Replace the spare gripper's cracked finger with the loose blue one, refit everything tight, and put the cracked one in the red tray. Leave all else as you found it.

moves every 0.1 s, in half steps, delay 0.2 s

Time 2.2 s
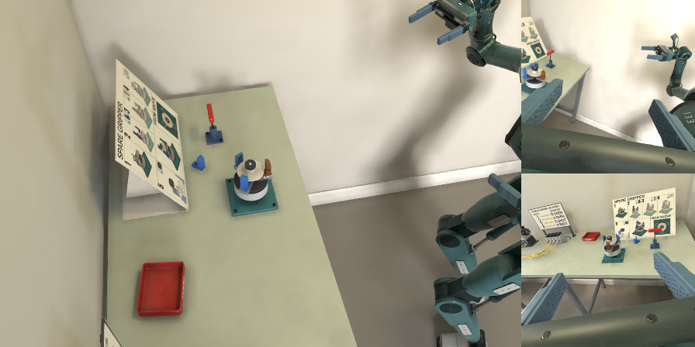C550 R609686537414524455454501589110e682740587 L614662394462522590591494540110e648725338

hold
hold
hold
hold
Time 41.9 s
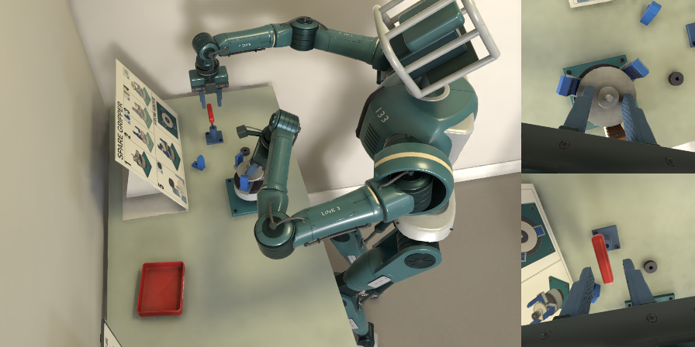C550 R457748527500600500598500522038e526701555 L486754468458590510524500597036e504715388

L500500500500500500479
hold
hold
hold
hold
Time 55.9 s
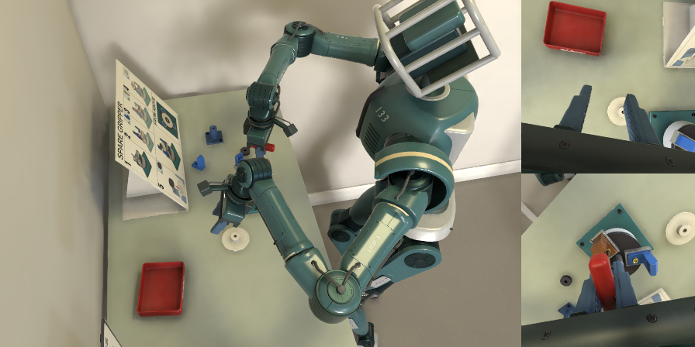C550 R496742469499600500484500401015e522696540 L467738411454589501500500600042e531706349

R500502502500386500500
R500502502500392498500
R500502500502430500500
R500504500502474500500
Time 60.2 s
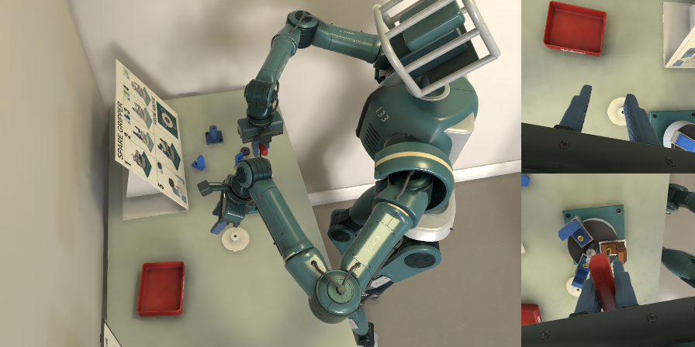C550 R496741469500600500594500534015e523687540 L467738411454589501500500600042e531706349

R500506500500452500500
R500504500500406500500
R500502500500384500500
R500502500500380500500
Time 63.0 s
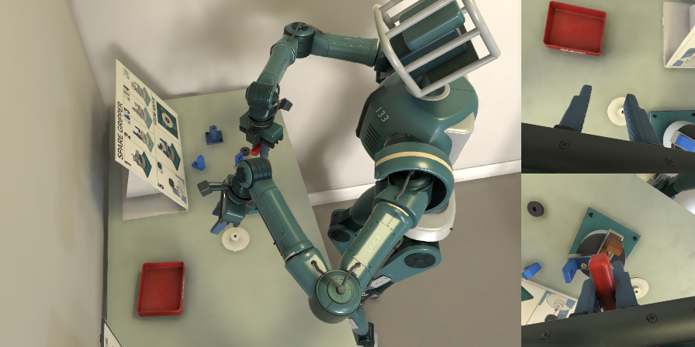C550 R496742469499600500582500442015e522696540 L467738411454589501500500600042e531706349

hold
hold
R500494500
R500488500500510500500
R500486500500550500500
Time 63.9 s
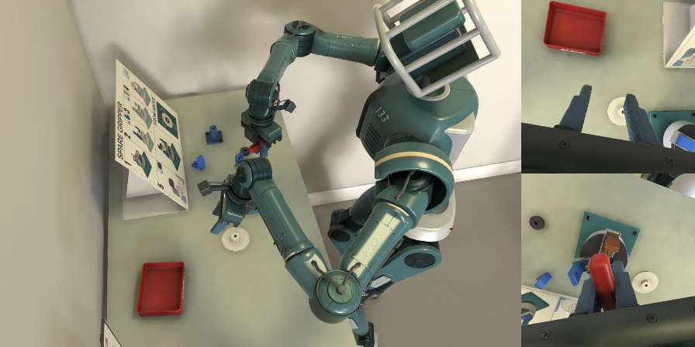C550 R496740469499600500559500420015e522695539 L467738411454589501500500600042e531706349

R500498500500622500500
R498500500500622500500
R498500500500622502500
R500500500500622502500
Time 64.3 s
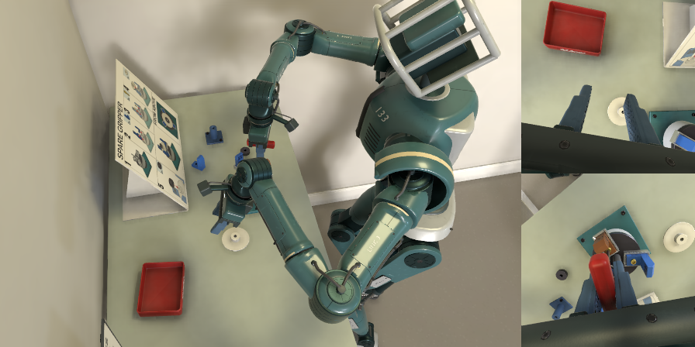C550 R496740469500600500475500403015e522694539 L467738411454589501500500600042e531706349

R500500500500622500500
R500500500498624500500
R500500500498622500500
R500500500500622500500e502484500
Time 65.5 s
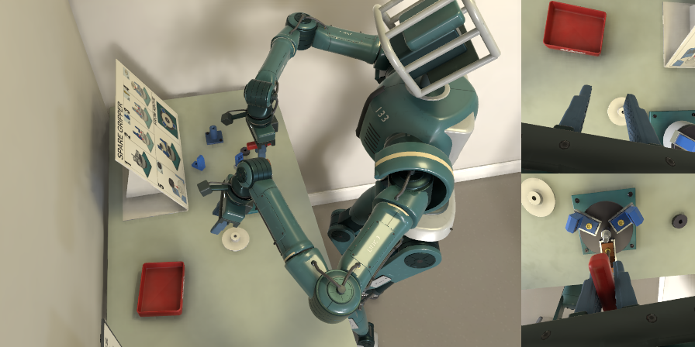C550 R496740469500600500478500598015e522688539 L467739411454589501500500600042e531706349

R500500500500622502500
R500500500498622502500
R502500500498616500500
R500500502500574500500
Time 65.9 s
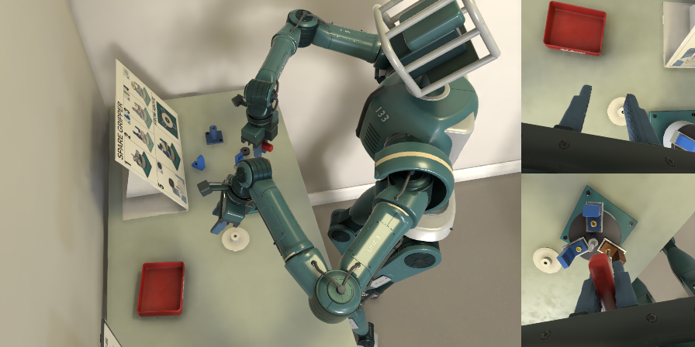C550 R496740469500600500562500579015e523686540 L467739411454589501500500600042e531706349

R500500500500528500500
R500500500
hold
R500500500500500500500
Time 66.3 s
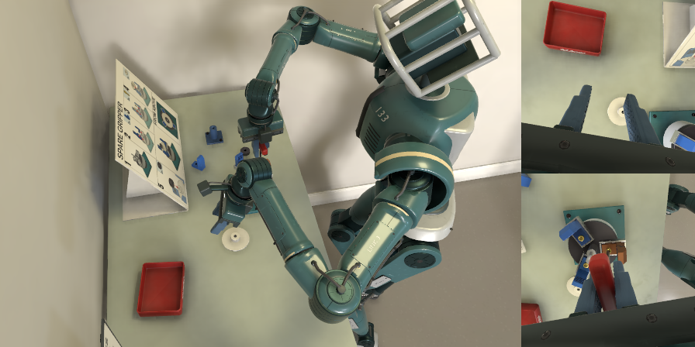C550 R496740470500600500594500534015e523684540 L467739411454589501500500600042e531706349

R500500500
hold
R500502500
R502506500
R502510500
R500510500500492500500
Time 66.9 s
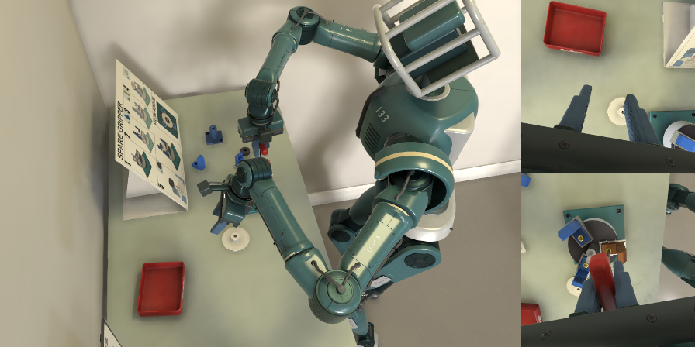C550 R496741470500600499594500534015e523685540 L467738411454589501500500600042e531706349

R500506500500452500500
R500502500502406500500
R500502500502382500500
R498502500502378498500
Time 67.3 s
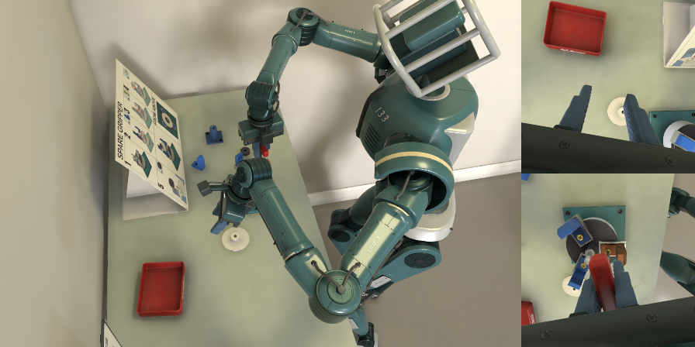C550 R496742469500600499588500547015e523686540 L467738411454589501500500600042e531706349

R498502500500378498500
R500502500500378500500
R500502500500376500500
R500502500500378500500
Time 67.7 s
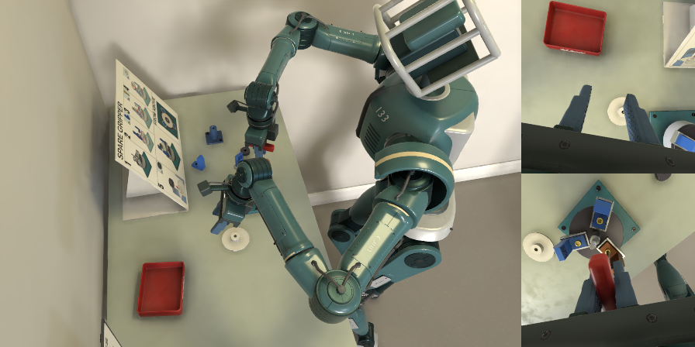C550 R496742469501600500522500598015e522688540 L467738411454589501500500600042e531706349

R500502500500378500500
R500502500500376500500
R500502498502376500500
R500502498502378500500
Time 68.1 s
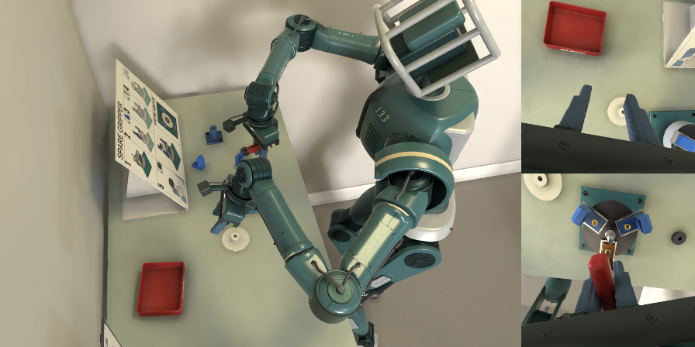C550 R496742469500600500438500578015e522691540 L467739411454589501500500600042e531706349

R500502498500378498500
R500502500500378498500
R502502500500378500500
R502502500500378500500
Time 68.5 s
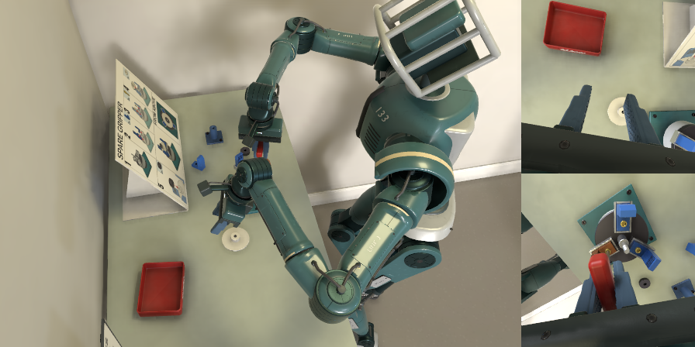C550 R496742469500600501400500500015e522692539 L467738411454589501500500600042e531706349

R502502500500378498500
R500502498502378498500
R502502498502378498500
R502502500500376498500
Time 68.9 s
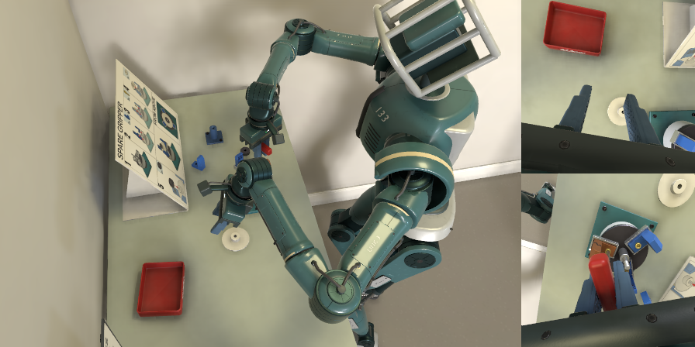C550 R496742469499600500437500423015e522694540 L467738411454589501500500600042e531706349

R502502500500376498500
R502502500500378498500
R502502500500378498500
R502502500500384498500
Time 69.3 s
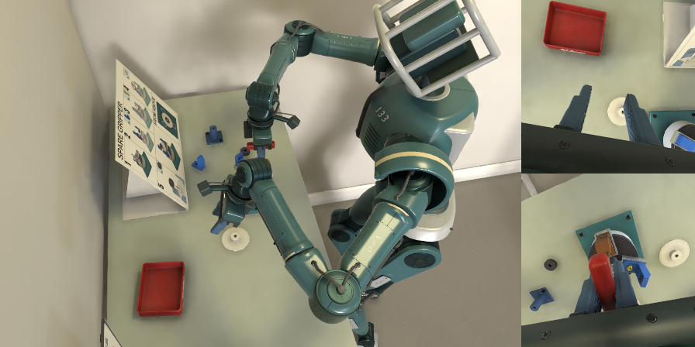C550 R496742469499600500520500402015e522695540 L467739411454589501500500600042e531706349

R502502500500426500500
hold
R502502500500496498500
hold
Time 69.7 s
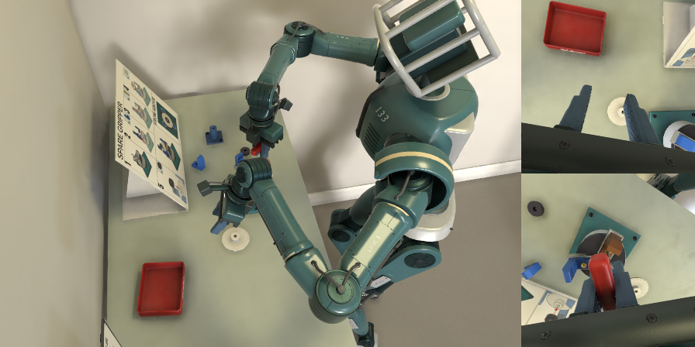C550 R496742469499600500582501442015e522696540 L467739411454589501500500600042e531706349

hold
R500494500
R500488500500508498500
R500486500500550500500
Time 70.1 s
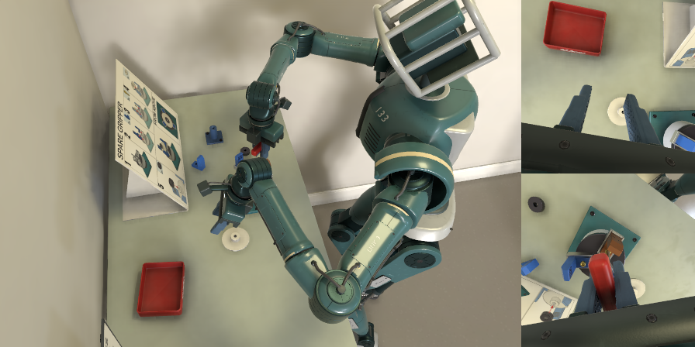C550 R496742469499600499583500444015e522696540 L467739411454589501500500600042e531706349

R500494498500596500500
R500500498500618500500
R500500500500622500500
R500498500500622500500
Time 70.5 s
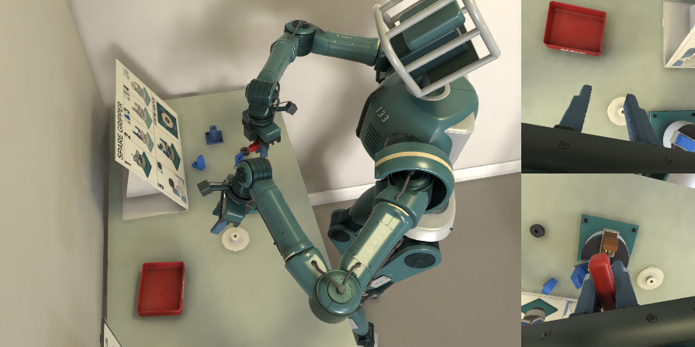C550 R496740469500600500550500413015e522695540 L467738411454589501500500600042e531706349

R500498500500622500500
R498500500500622502500
R498500500500622502500
R498500500498622500500e502486502
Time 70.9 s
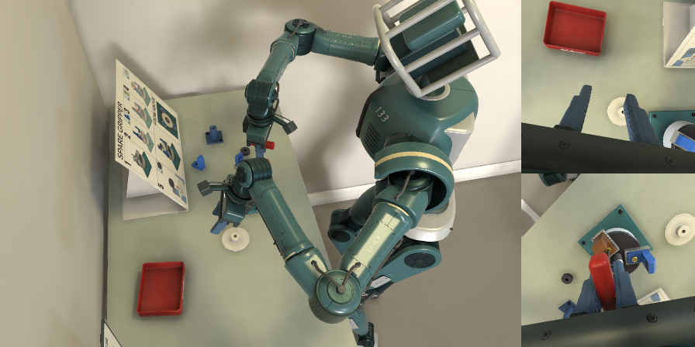C550 R496740469500600501454500411015e522693539 L467738411454589501500500600042e531706349

R500500500498622500500
R500500500500622500500
R500500500500622500500
R498500500500622500500
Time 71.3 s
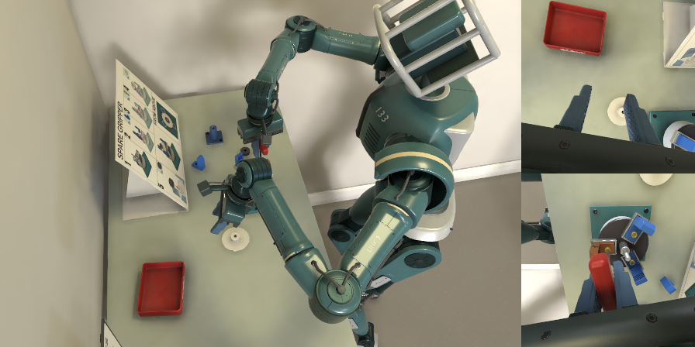C550 R496740469500600500405500469015e522691539 L467739411454589501500500600042e531706349

R498498502500622502500
R500498502500622502500
R500500500500624500500
R500500500500624500500
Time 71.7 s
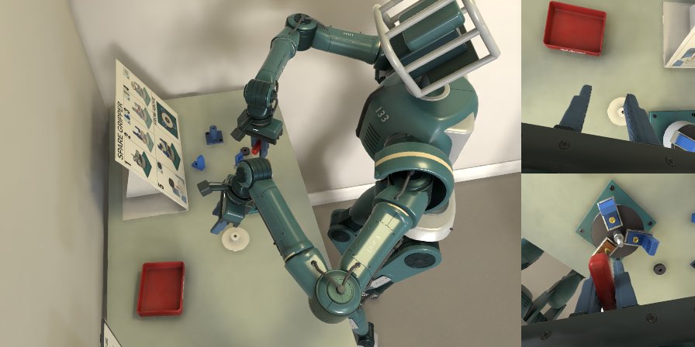C550 R496740469500600500416500554015e522689539 L467738411454589501500500600042e531706349

R500500500500622500500
R502500500500622502500
R500500502500622502500
R500498500498622500500
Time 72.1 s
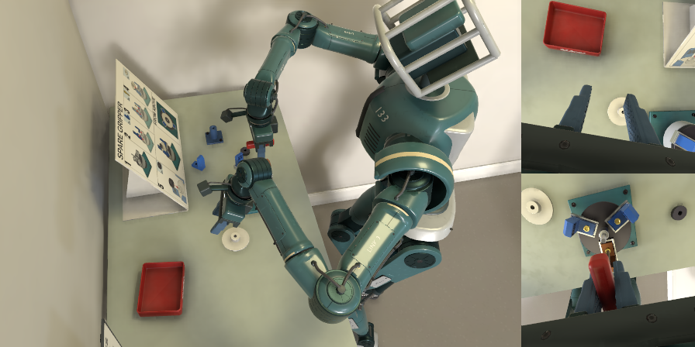C550 R496740469501600500489500599015e523687539 L467738411454589501500500600042e531706349

R502500500498622500500
R502500500500624500500
R500500500500614500500
R500500500500572500500
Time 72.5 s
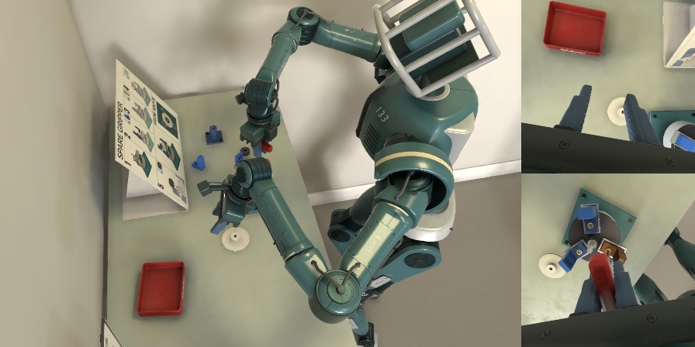C550 R496740470500600500571500571015e523685540 L467739411454589501500500600042e531706349

R500500500500528500500
hold
hold
R500502500
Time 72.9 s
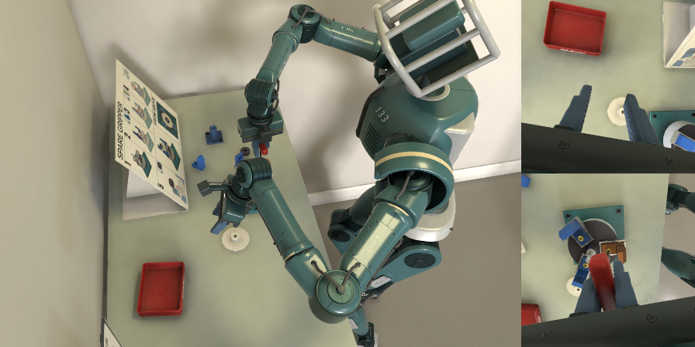C550 R496740470500600500594500534015e524683540 L467739411454589501500500600042e531706349

R502506500
R502510500
R500510500500492500500
R500506500500450500500
R500502500500406500500
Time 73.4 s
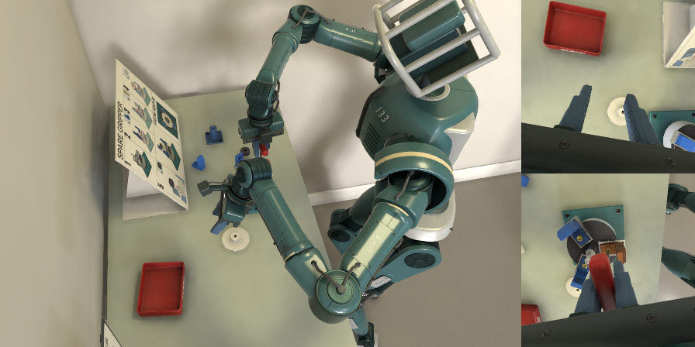C550 R497741469500600500594500534015e524683540 L467738411454589501500500600042e531706349

R500502500500384500500
R500502500500380500500
R500502500500378500500
R500502500502376498500
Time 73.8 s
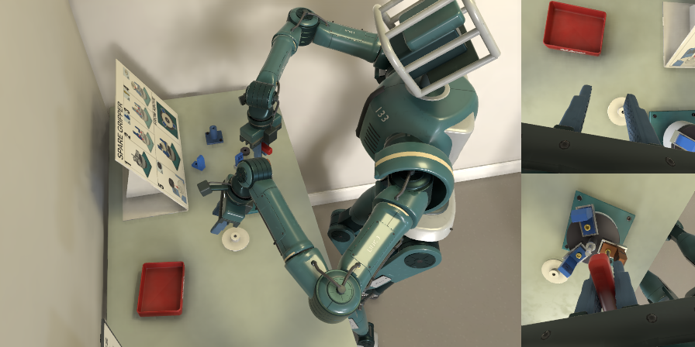C550 R496742469500600500561500579015e523686540 L467738411454589501500500600042e531706349

R500502500502376498500
R500502500500378500500
R500502500500378500500
R500502500500378498500
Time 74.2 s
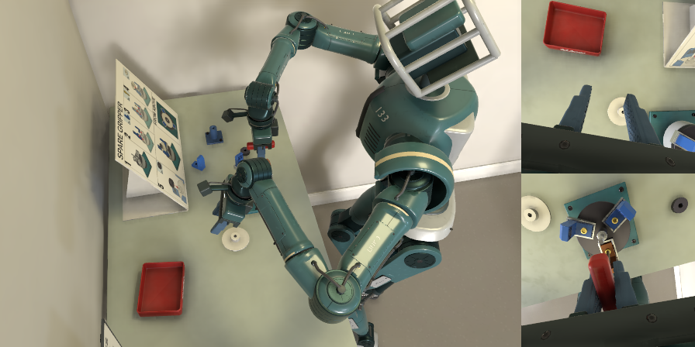C550 R496742469500600500476500597015e522688540 L467739411454589501500500600042e531706349

R500502500502378498500
R502502500502378500500
R502502500500378500500
R502502500500378498500
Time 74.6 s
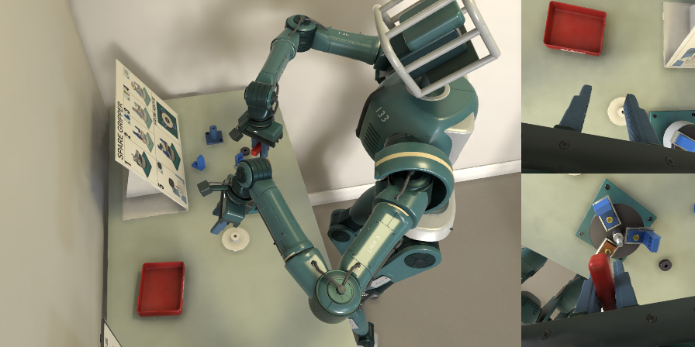C550 R496742469500600500410500544015e522691539 L467739411454589501500500600042e531706349

R500502500502376498500
R502502500502376498500
R502502500500378498500
R502502500500378498500
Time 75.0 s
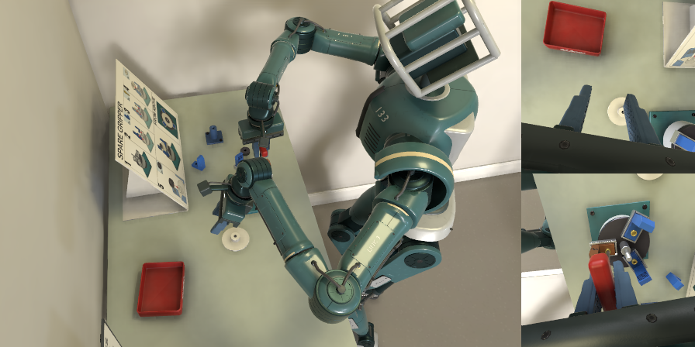C550 R496742469500600500410500457015e522692539 L467739411454589501500500600042e531706349

R502502500500378498500
R502502500502378498500
R502502500502378498500
R502502500502378498500
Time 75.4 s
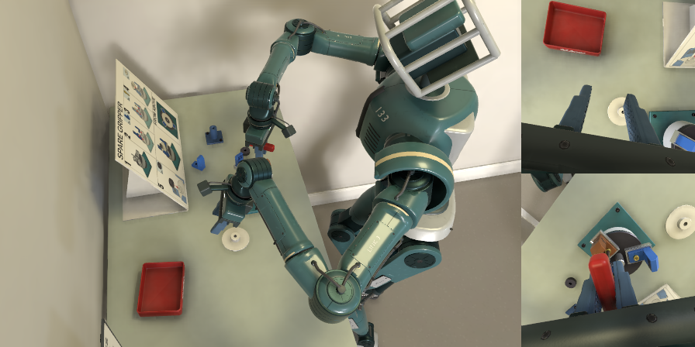C550 R496742469499600500477500403015e522694540 L467738411454589501500500600042e531706349

R502502500500378498500
R502502500500386498500
R500502500500426498500
hold
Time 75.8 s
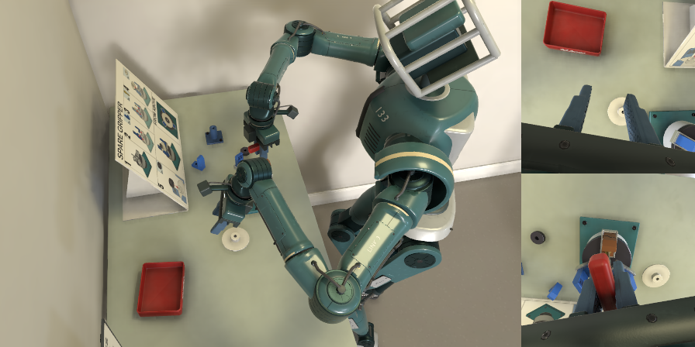C550 R496742469499600500560501420015e522695540 L467739411454589501500500600042e531706349

hold
R502502500500500500500
hold
hold
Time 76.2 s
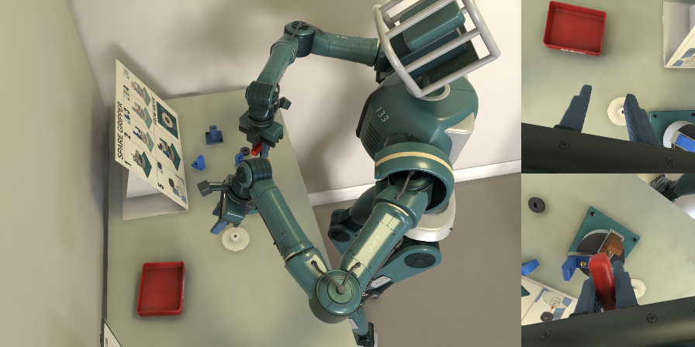C550 R496742469500600500583500444015e522695540 L467738411454589501500500600042e531706349

R500494500
R500488500500510498500
R500486500500550500500
R500494500500594500500
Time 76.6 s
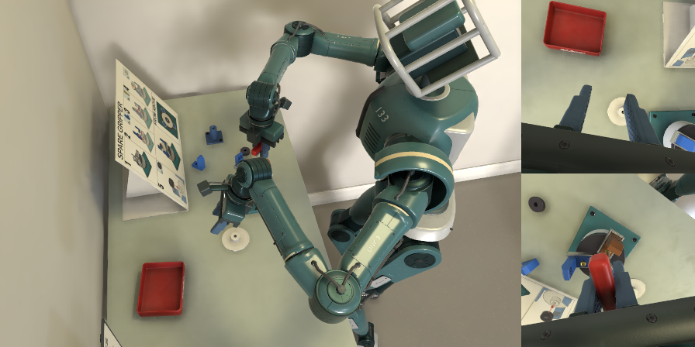C550 R496742469499600500583500444015e522695540 L467739411454589501500500600042e531706349

R500500500500618500500
R498500500500622500500e502488502
R498498500500622502500
R500498498500622502500
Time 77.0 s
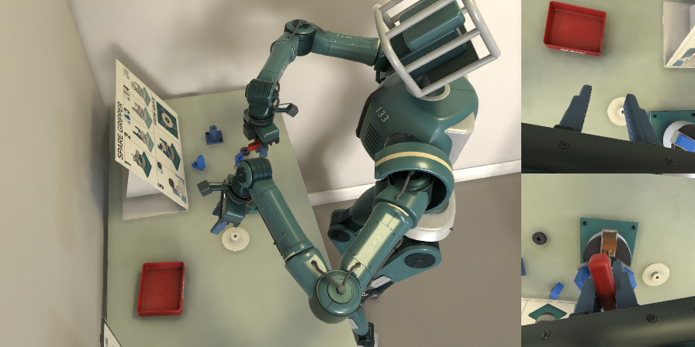C550 R496740469500600500540500408015e522694539 L467738411454589501500500600042e531706349

R500500498498622500500
R500500500498622500500
R500500502500622500500
R500500500500622500500
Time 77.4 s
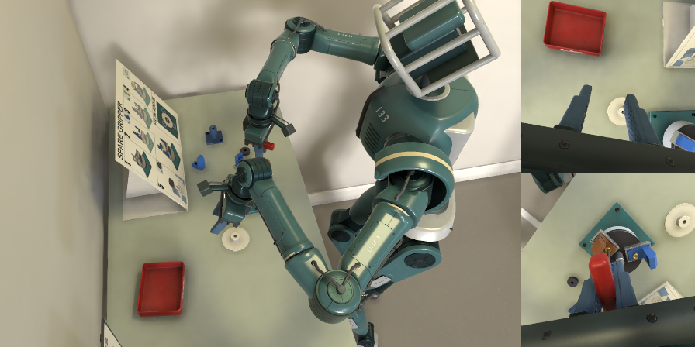C550 R496740469500600500454500411015e522692539 L467738411454589501500500600042e531706349

R498500500500622502500
R498500500500622502500
R500500500498624500500
R500498500498622500500
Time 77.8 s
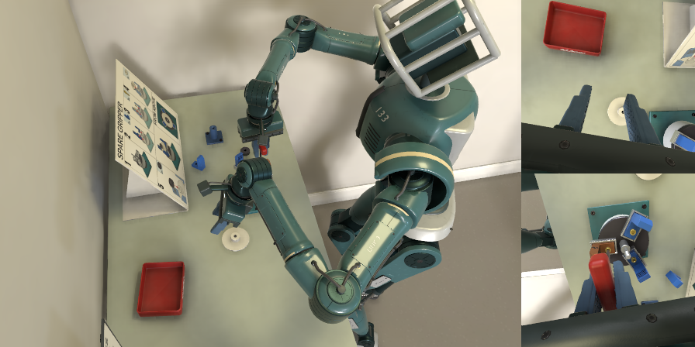C550 R496740469500600501402500479015e522690539 L467739411454589501500500600042e531706349

R500498502500622500500e504482504
R500500500500622500500
R500500500500622502500
R500500500500624502500
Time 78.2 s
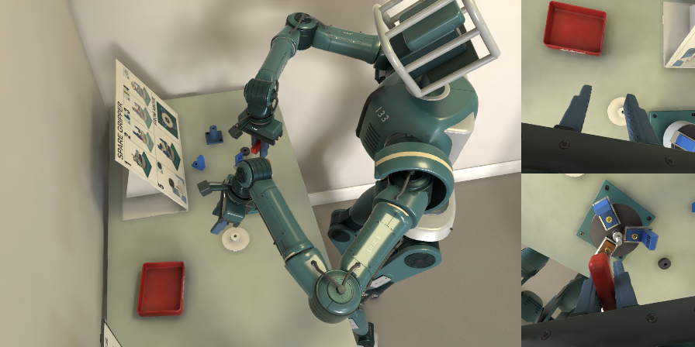C550 R496740469501600500422501563015e523688539 L467738411454589501500500600042e531706349

R500500500500622500500
R500500500498624500500
R500498500500622500500
R500498500500622500500
